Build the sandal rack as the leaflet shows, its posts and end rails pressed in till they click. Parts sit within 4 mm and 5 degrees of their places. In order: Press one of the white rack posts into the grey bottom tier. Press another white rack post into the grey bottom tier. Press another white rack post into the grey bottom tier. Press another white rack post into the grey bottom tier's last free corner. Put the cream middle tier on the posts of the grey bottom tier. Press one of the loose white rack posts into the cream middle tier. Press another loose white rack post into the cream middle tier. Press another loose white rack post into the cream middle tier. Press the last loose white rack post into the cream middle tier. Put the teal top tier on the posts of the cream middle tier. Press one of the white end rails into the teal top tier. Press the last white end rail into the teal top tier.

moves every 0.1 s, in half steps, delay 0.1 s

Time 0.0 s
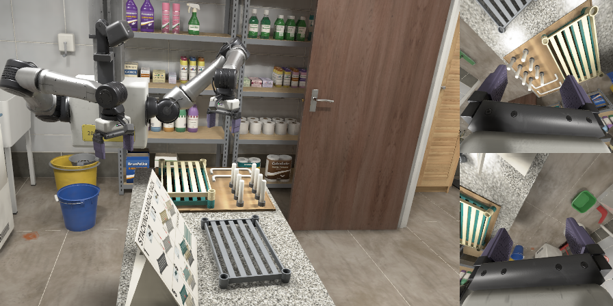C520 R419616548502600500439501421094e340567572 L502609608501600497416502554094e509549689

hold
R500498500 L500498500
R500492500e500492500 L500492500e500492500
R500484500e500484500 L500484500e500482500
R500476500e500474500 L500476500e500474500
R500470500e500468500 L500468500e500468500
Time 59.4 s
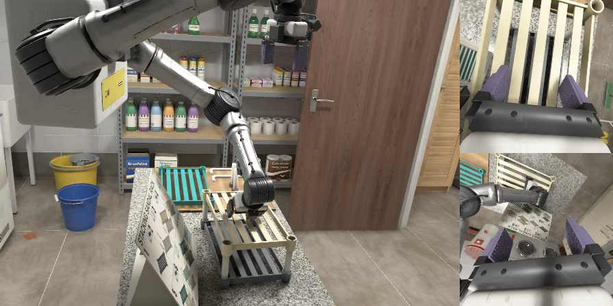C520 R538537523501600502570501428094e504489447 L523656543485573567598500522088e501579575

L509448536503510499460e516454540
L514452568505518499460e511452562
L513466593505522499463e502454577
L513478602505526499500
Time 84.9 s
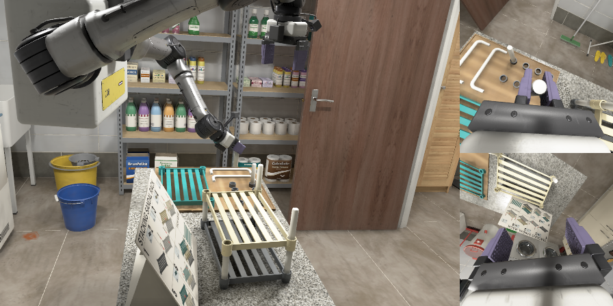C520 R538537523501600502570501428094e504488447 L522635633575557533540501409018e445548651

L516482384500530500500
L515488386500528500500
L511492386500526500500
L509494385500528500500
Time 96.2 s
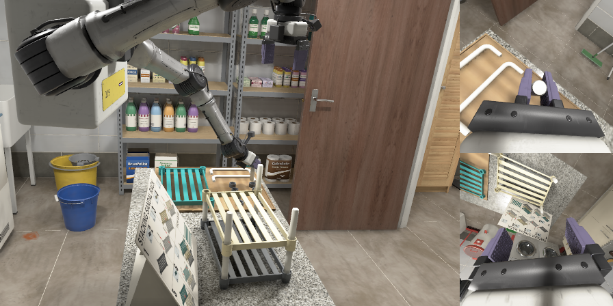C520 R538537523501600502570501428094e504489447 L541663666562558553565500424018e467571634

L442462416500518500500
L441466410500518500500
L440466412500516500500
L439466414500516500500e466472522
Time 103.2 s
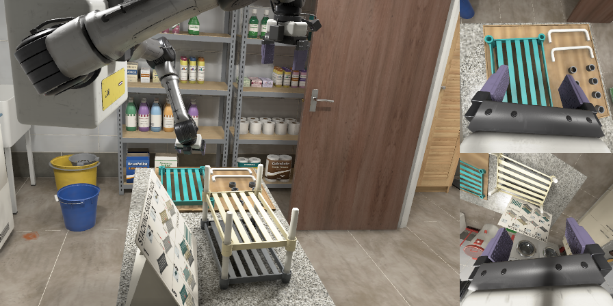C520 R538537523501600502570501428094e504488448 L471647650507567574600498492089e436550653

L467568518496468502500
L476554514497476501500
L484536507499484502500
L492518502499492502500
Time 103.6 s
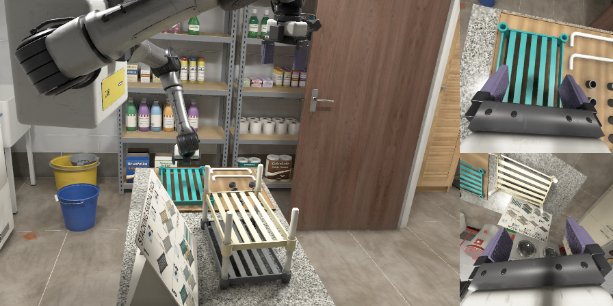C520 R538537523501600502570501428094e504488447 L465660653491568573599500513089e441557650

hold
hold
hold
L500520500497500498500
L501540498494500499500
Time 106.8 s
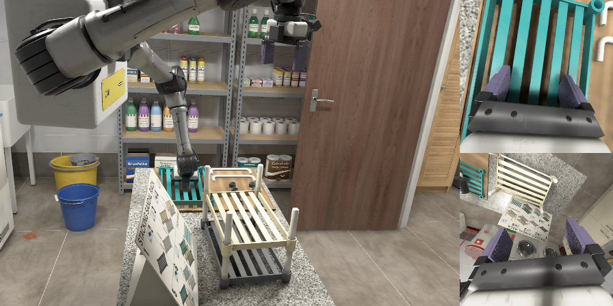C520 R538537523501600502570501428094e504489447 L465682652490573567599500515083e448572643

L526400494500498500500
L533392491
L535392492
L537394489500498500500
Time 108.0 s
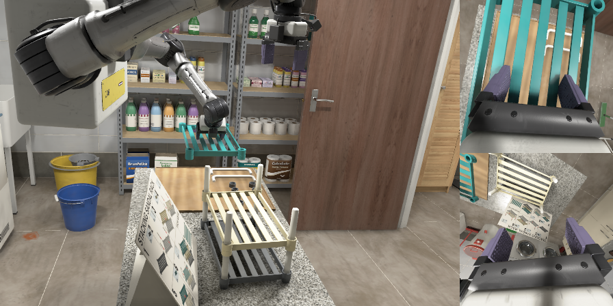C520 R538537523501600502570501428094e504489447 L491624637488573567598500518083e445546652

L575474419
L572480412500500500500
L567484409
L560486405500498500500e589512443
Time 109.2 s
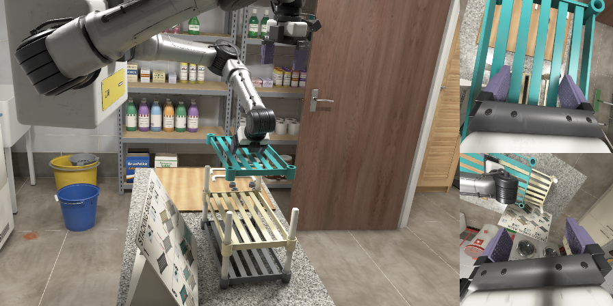C520 R538537523501600502570501428094e504489448 L524616575486573567598500521083e500544610

L504498389e543492398
L495498393e532504405
L488504405500498500500e524494415
L488522437e516502433
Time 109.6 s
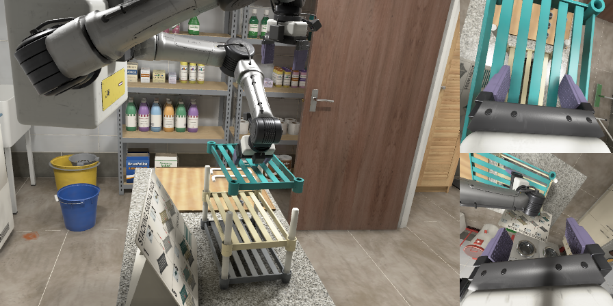C520 R538537523501600502570501428094e504488448 L525616551485573567598500522083e510542589

L495532469e506516462
L495526493e500518488
Le500506496
L502500501
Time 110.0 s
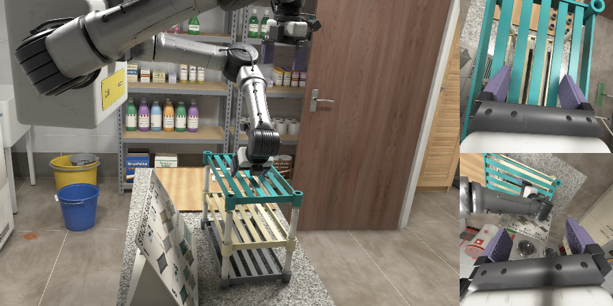C520 R538537523501600502570501428094e504489448 L523621542485573567597500523083e512544579

hold
hold
L503504502
L504512505499502502500
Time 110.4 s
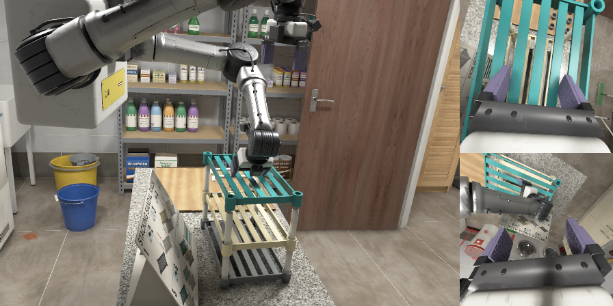C520 R538537523501600502570501428094e504489447 L523621542485573567597500523083e512544579

L502516504
L502518501
L501518498
L500518500
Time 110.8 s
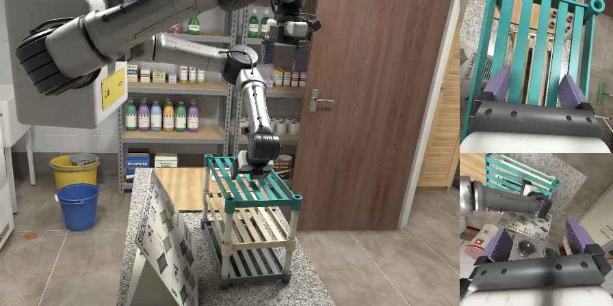C520 R538537523501600502570501428094e504489447 L523625543485573566598501522083e512546578

L500518500
L500518500
hold
hold
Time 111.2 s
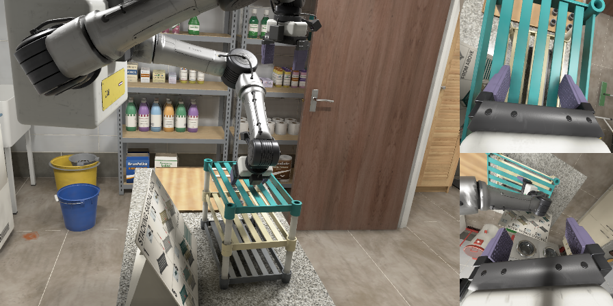C520 R538537523501600502570501428094e504489447 L524628543485573567598500522083e512549577

hold
L500502500
L500502500497500501514
L500500500497500501505
hold
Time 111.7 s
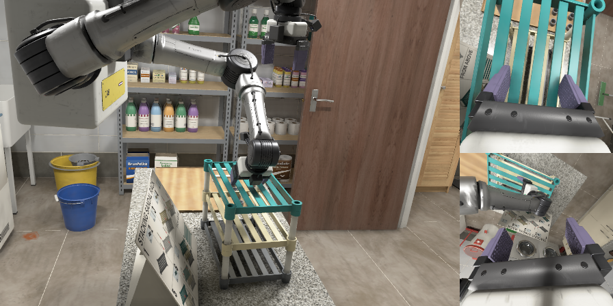C520 R538537523501600502570501428094e504489447 L523628543485573566598500522083e512549578

hold
L500496500
L500478500500500500500
L500454500
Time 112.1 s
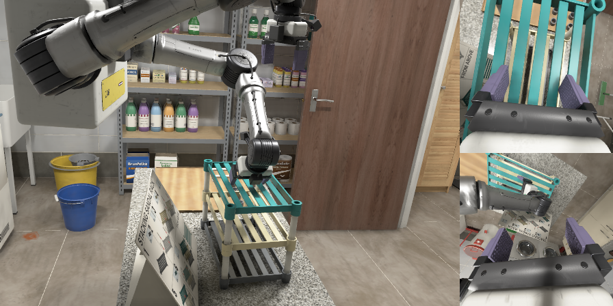C520 R538537523501600502570501428094e504489447 L523628543485574566598500522088e512549578

L502428501
L500410500e502440520
L500404500e504418509
L500408500e502414501
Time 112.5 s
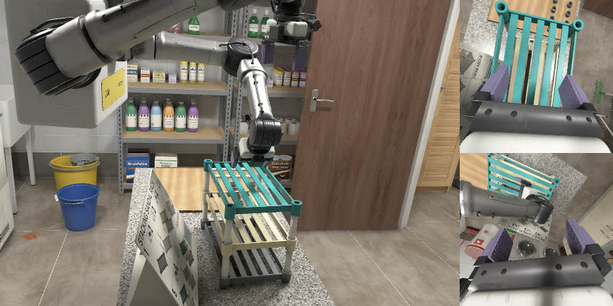C520 R538537523501600502570501428094e504488447 L523612543485574566598500522088e512540581

L500428500e498434503
L500448500
L500474500
hold
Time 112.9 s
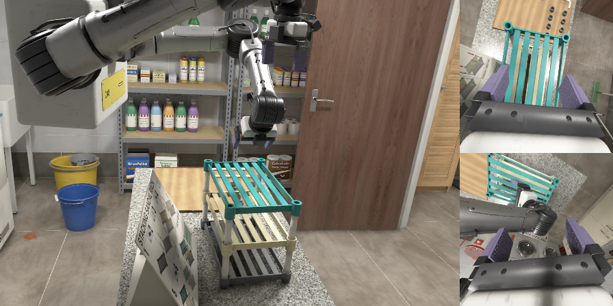C520 R538537523501600502570501428094e504489447 L523598543485574566598500522088e512526582

L500500500
hold
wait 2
B499503500
B498511500
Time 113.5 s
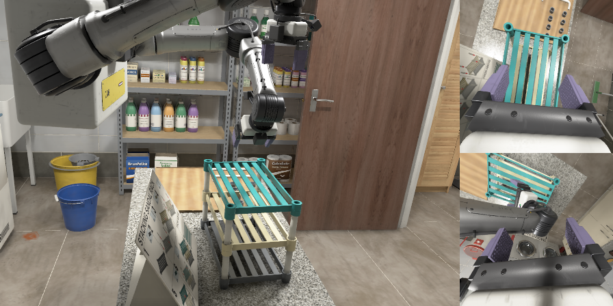C520 R538537523501600502570501428094e504489447 L523597543485573566598500522088e512525582

B497524500
B494537500
B492547500
B491555500
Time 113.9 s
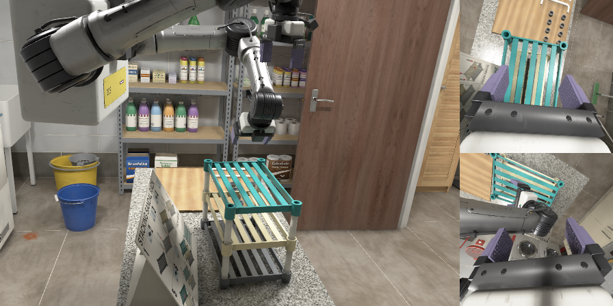C520 R537537531501600502570501428094e502489456 L522597552485573566598500522088e510525591

B490561500
B489564500
B489564500
B490562500
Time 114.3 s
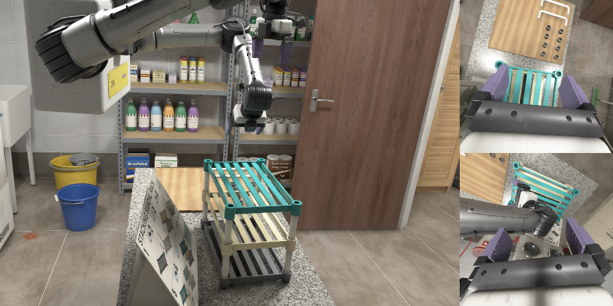C520 R533537557501600502570501428094e498489482 L518597577485573566598500522088e506525617

B491557500
B492550500
B493541500
B495529500
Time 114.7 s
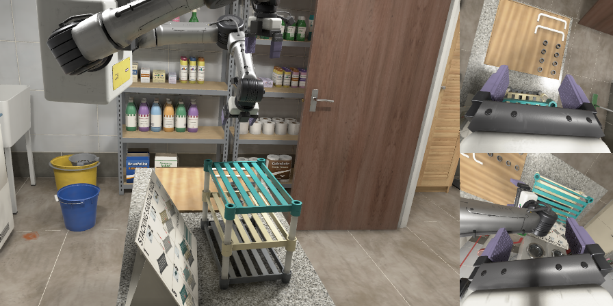C520 R528537582501600502570501428094e494489506 L514597602485573566598500522088e502525641

B497517500
hold
hold
hold
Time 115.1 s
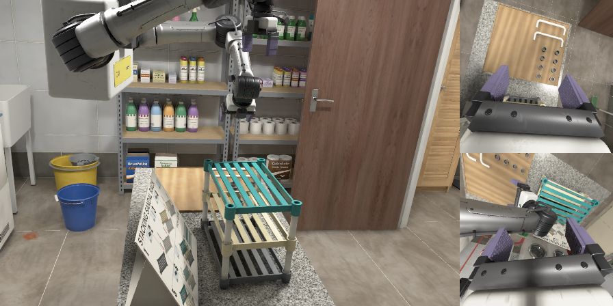C520 R527537590501600502570501428094e492489515 L512597611485573566598500522088e500525650

hold
hold
L503512518500508500460
L507526539501518498460
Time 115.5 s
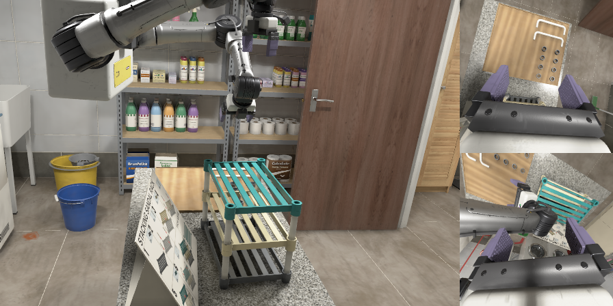C520 R527537590501600502570501428094e492489515 L512597610485573566598500522088e501525650

L512540560504528498460
L514548571504534498460
L513552577504536498460
L511552576504538498465e487508543
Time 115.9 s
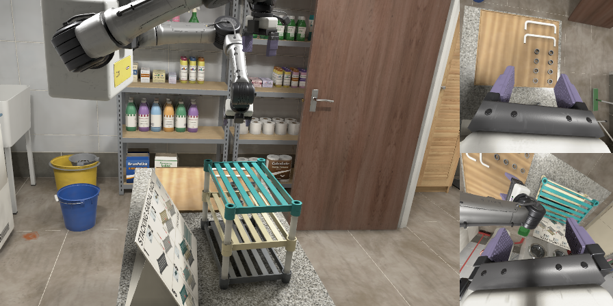C520 R527537590501600502570501428094e492489515 L514605622499572569600499504066e499527657

L509552577504538498500e483510550
L507554580502536497500e474534568
L502558584501536498500e458556589
L498560587504536498500e445566600
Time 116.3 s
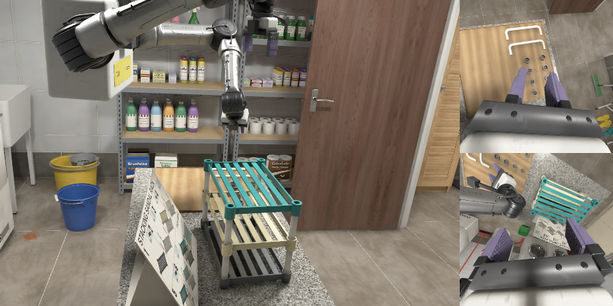C520 R527537590501600502570501428094e492489515 L517616638519570568597497476031e495531668

L494558587504538498500e433566600
L490558585504538498500e424562595
L489556584502538497500e415554592
L488556581503538495500e408552583
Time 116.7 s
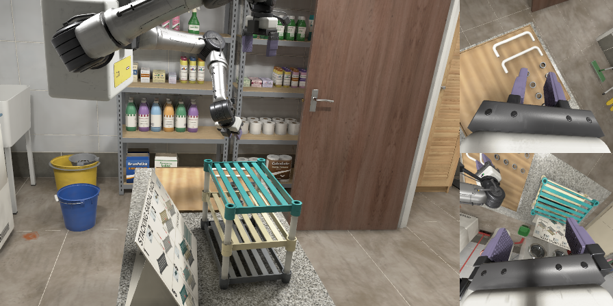C520 R527537590501600502570501428094e492489515 L515629657537569562587497451031e481545688

L485558582503538495500e404548574
L483560581504540498500e405538565
L482558582504538498500e410526556
L484560583502536497500e421518544
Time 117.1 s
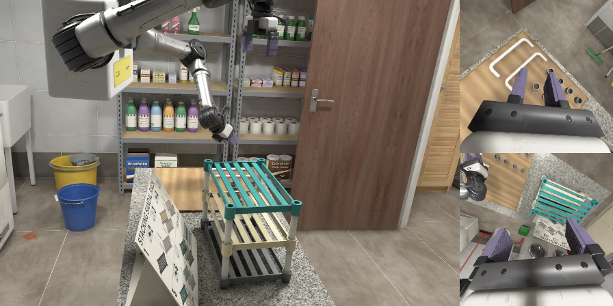C520 R527537590501600502570501428094e492489515 L512642673555566551570497428031e462555704

L487558583502536497500e437510533
L490554577502536497500e442516524
L492552574502536497500
L491552571504538498500
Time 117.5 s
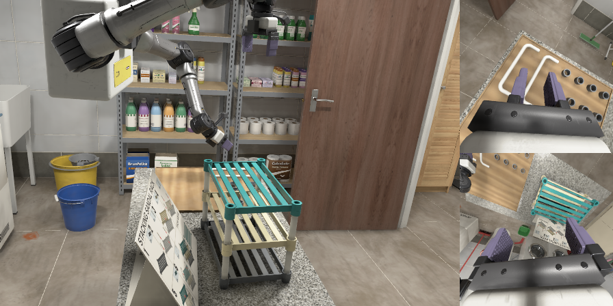C520 R527537590501600502570501428094e492489515 L509654690568564536548498412031e447558711

L497548570503538495500
L494548566502534497500
L492538553503526499500
L495526536502518501500
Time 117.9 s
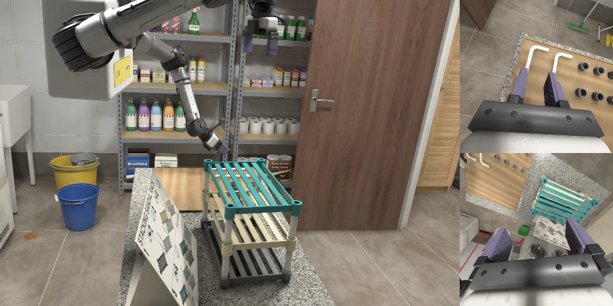C520 R527537590501600502570501428094e492489515 L508665705577562517523499403031e441562713

L499514518500510500500
hold
hold
hold
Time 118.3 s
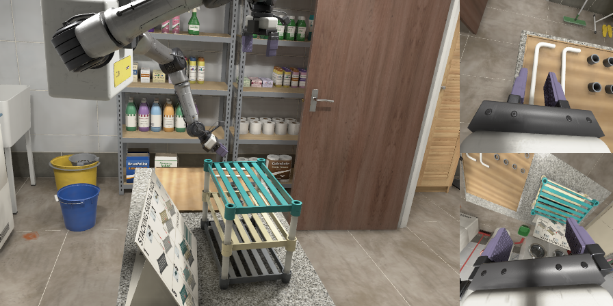C520 R527537590501600502570501428094e492489515 L507669710578562511514500401031e440564712

hold
hold
L502498501
L503498499
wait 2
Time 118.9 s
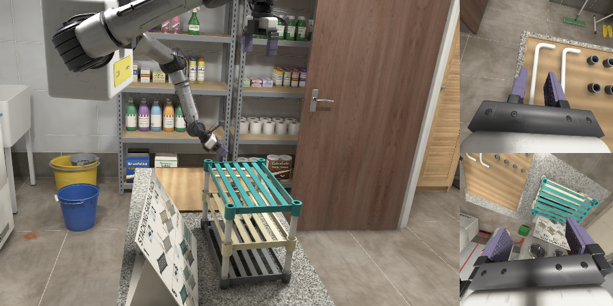C520 R527537590501600502570501428094e492489515 L507668710578562511514500401031e440564712

hold
L516512500
L533526503501498503500
L543540502500498504500
L542546503500498504500
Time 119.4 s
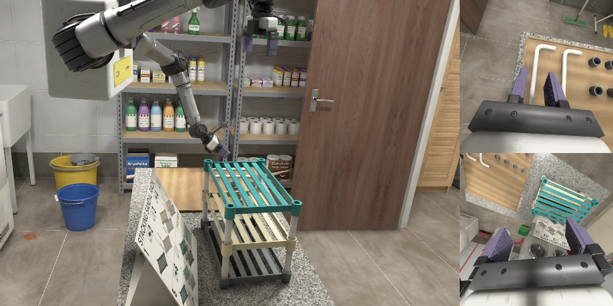C520 R527537590501600502570501428094e492489515 L511671710577562511515500401031e443567710

L527548502
L514546499e523542465
L504538500
L503528499
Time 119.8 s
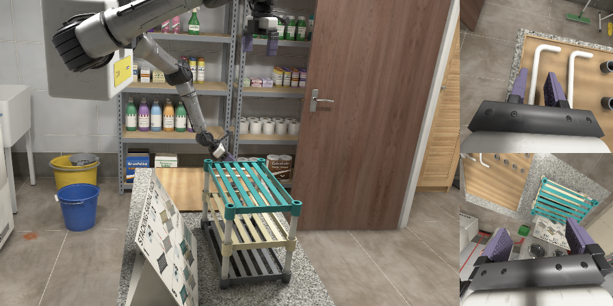C520 R527537590501600502570501428094e492489515 L517681710576564512515500401031e449576702

L499524502
L497522501
L500514500
hold
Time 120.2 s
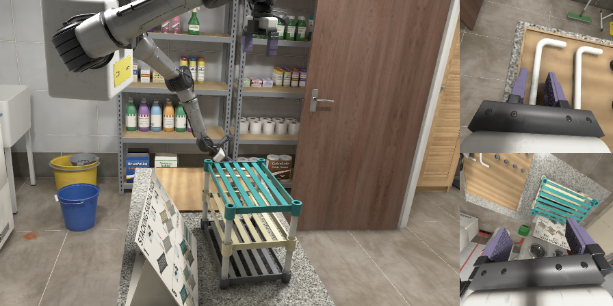C520 R527537590501600502570501428094e492489515 L517687710576564512515500401031e450582698

hold
L500500500500500500468
hold
hold
hold
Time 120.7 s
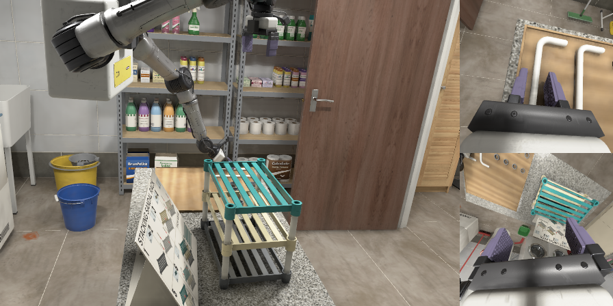C520 R527537590501600502570501428094e492489515 L517687710576564512515500401031e450583698

hold
hold
hold
hold
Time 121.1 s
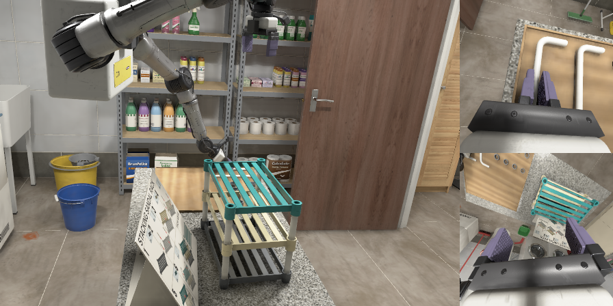C520 R527537590501600502570501428094e492489515 L517687710576564512515500401011e450583698

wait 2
L500474500
L500446500
L502416504
L501402498e481412556
L501412487500508493500e479428544
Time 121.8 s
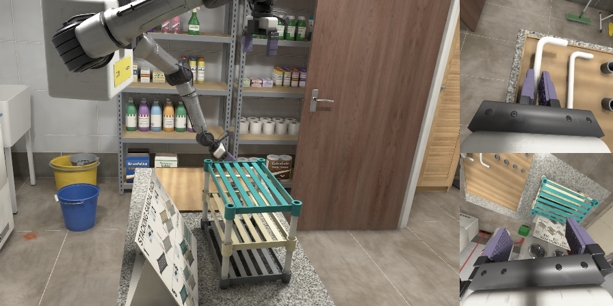C520 R527537590501600502570501428094e492489515 L517677710576564512516501401011e448573705

L503432479501516487500
L503456471503522479500
L504470472506526473500
L503480467504528472500
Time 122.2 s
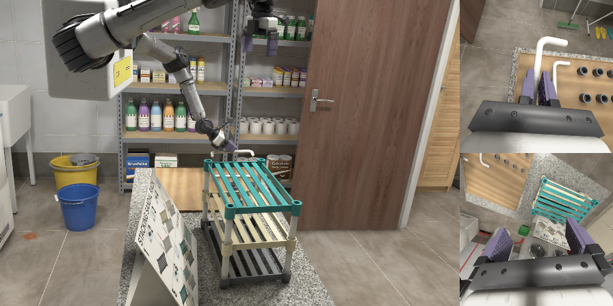C520 R527537590501600502570501428094e492489515 L518662707582557506506501400011e443562712

L503480467504528472500
L503480467504528472500
L502480464504528472500
L501482466504528472500
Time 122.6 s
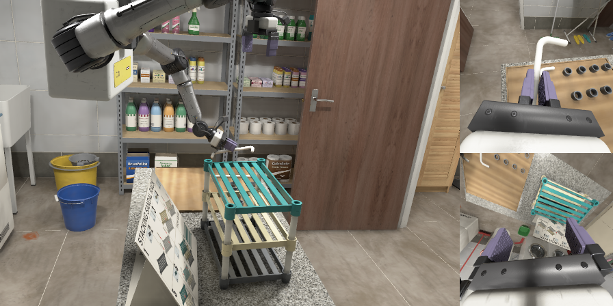C520 R527537590501600502570501428094e492489515 L518657700591539490486506401011e442565711

L501482466504526472500
L500482468504526472500
L500482468504528472500
L500482468506528473500
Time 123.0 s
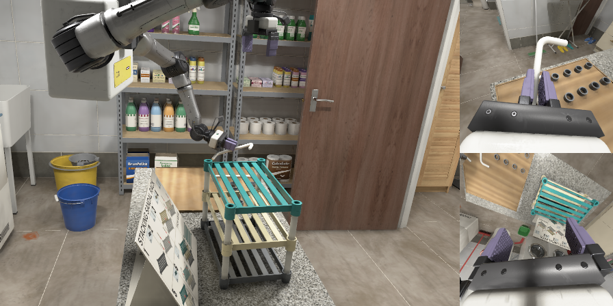C520 R527537590501600502570501428094e492489515 L518654693594521472469514406011e444568709

L500482468506528473500
L498482467504528472500
L497482468504528472500
L497484468504528472500e522518478
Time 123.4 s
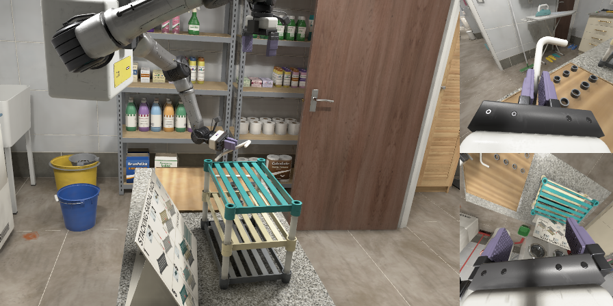C520 R527537590501600502570501428094e492489515 L518650686588504453454525415011e446572706

L497484468504526472500e523516476
L498480464504526472500
L497476457504528472500
L500470444506528473500
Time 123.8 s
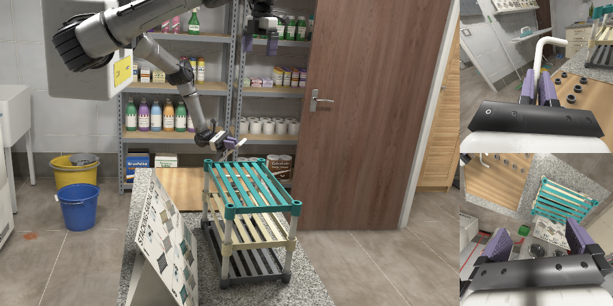C520 R527537590501600502570501428094e492489515 L517646679577489437444538426011e450576702

L500466433506528473500
L498466432504528472500
L497466433504528472500
L497468433504528472500
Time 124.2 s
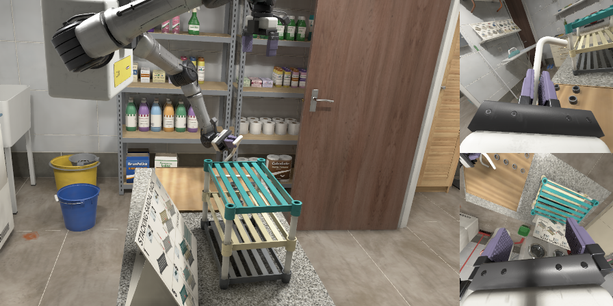C520 R527537590501600502570501428094e492489515 L517639666559479422440553440011e455575700

L497468438504528472500
L497470438504528472500
L497470438504528472500
L498470436506528473500
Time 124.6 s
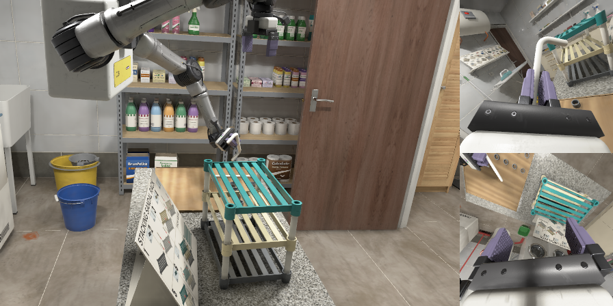C520 R527537590501600502570501428094e492489515 L516632652536472411441567455011e460574697

L497468433506528473500e537482480
L496468431504528472500e539480476
L495466428503528474500e539480476
L496466426505528475500
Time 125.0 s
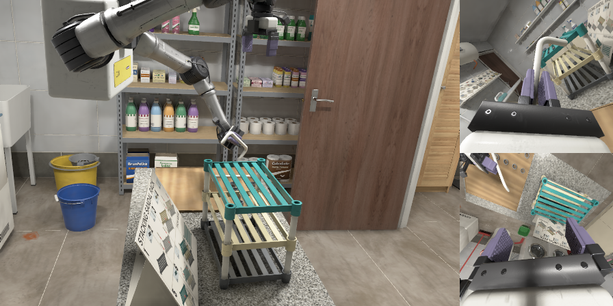C520 R527537590501600502570501428094e492489515 L516626638511471405448580469011e468570692

L497464425506526473500
L497464422504526472500
L493462420504528472500
L493462420504528472500
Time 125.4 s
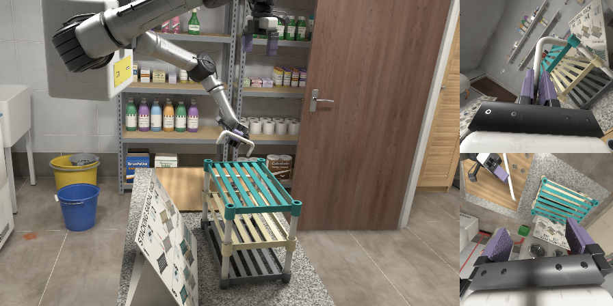C520 R527537590501600502570501428094e492489515 L515618622487475404460590482011e476565687

L492464422504528472500
L492466426506528473500
L491466428506528473500
L491466428506528473500e543458449
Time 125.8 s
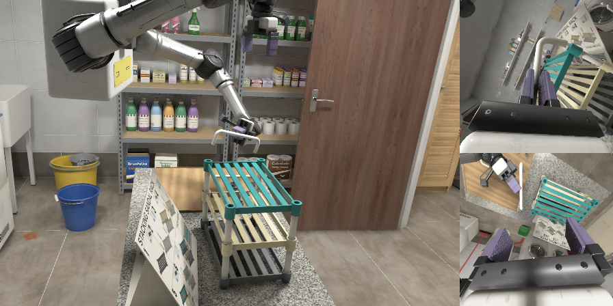C520 R527537590501600502570501428094e492489515 L513610605463483409476597492011e484560680

L490468425504526472500e548448438
L493476429503524474500e543450435
L494490439505520480500e539468433
L498512452503512490500e522494446
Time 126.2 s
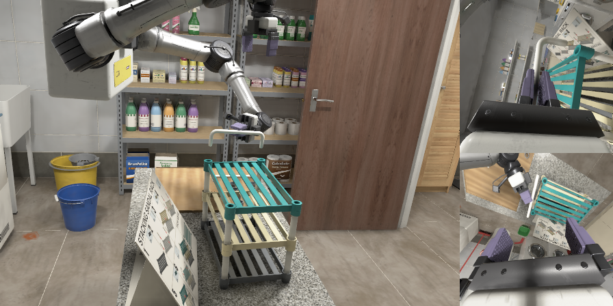C520 R527537590501600502570501428094e492489515 L511604589444496418495600498011e493550667

L502526464
L501524482500500500500
hold
L502500501
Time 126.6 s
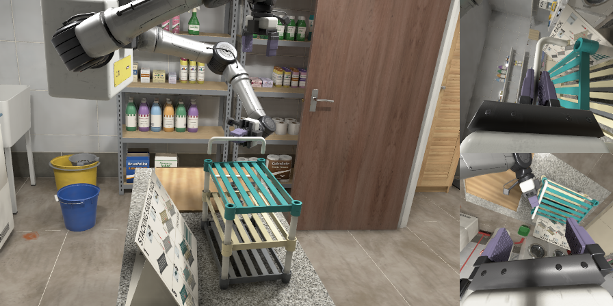C520 R527537590501600502570501428094e492488515 L511608582439500421500600500011e496551658

hold
L500502500
L499514502
L496524502
